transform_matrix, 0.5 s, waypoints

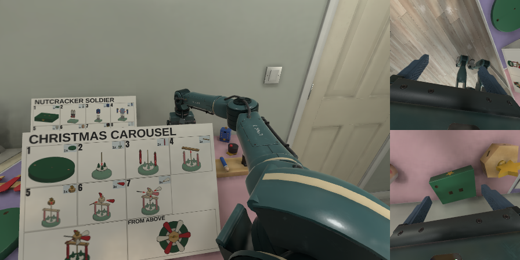R 571 -565 65, 22 -11 -97, 55 83 3, 110. L 429 307 278, 0 0 -100, 0 -100 0, 110. Base. Head -52 25. Camera 87 -72 403, 56 -71 -42, -78 -62 0
right matrix: -0.802 0.555 0.222 0.571 0.544 0.832 -0.113 -0.565 -0.247 0.030 -0.968 0.065; gripper: 0.110
left matrix: 1.000 0.000 0.000 0.429 0.000 -1.000 0.000 0.307 0.000 0.000 -1.000 0.278; gripper: 0.110
base: 0.000 0.000 0.000
head: -0.902 0.434

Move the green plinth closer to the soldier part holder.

right matrix: -0.828 0.513 0.225 0.585 0.495 0.858 -0.134 -0.573 -0.262 0.001 -0.965 0.019
